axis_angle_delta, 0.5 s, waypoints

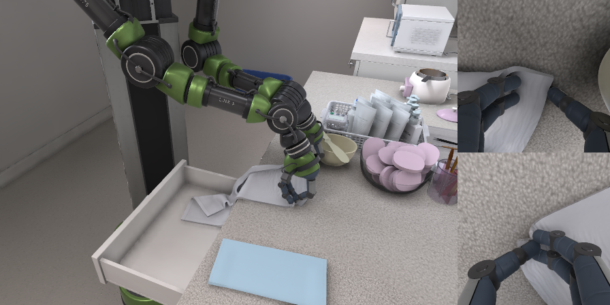R 440 283 780, -2 -1 -100, -85 -53 2, 0, tips 0 -1 141, 12 8 145, -12 3 144. L 317 382 780, -1 -3 -100, 31 95 -3, 32, tips 0 25 145, 12 -23 146, -12 -24 147. Camera 990 -140 1375, -77 32 -55, 38 92 0

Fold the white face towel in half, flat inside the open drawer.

right position: -1.0 -0.2 2.5; rotation: 0.13 0.16 0.98 7.9; gripper: 3.3; thumb: 0.0 -2.5 0.4; index: 0.0 1.7 0.1; middle: 0.0 2.0 0.2
left position: -0.6 -0.8 0.3; rotation: 0.04 -0.01 1.00 7.6; thumb: 0.0 0.0 0.0; index: 0.0 -0.1 0.0; middle: 0.0 0.1 -0.1
